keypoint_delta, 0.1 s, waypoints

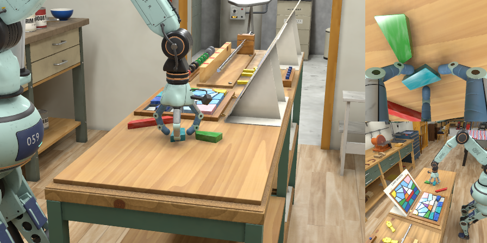R -12 496 1452, 0 100 1, -88 0 -47, 53, tips 0 -35 136, 30 17 136, -30 17 136. Base. Camera 519, 0 30 95, 100 0 0

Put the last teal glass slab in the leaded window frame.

R501499500489501495508499504t500506497i496498497m504497497 B499500500
